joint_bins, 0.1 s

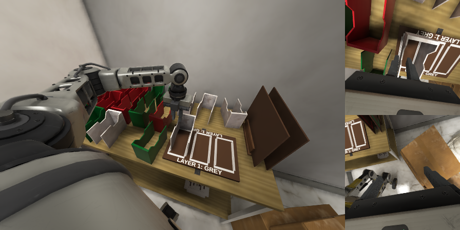R joints 114 114 -85 140 -78 92 -172, 267 -363 289, 37 14 -92, 36 -93 0, 110. L joints 71 60 -74 108 81 -92 65, 421 272 144, 0 -1 -100, 32 -95 1, 20. Torso joints 363. Base. Head 38 43. Camera 105 51 521, 58 45 -68, 62 -79 0

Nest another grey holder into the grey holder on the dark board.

128 128 128 128 128 128 128 255 132 124 129 118 129 125 100 47 128 128 128 128 128 128
